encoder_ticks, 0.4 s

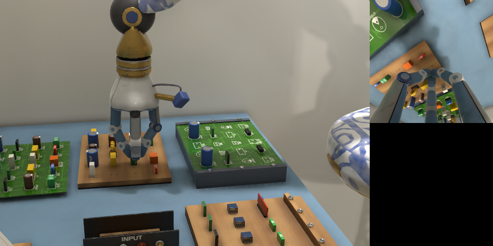R joints -6 43 -7 85 6 52 -33, 598 14 59, 1 0 -100, 87 50 1, 0, tips 0 -9 146, 6 3 145, -7 5 146. Torso joints 480. Base. Camera 604 848 455, -11 -92 -38, -99 11 1
1977,2542,1966,3012,2119,2635,1675,0,0,-9,146,6,3,145,-7,5,146,480,0,0,2048

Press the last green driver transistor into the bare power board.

1916,2460,1867,3112,2192,2632,2027,2,0,4,138,-10,-6,134,10,-5,134,480,0,0,2048
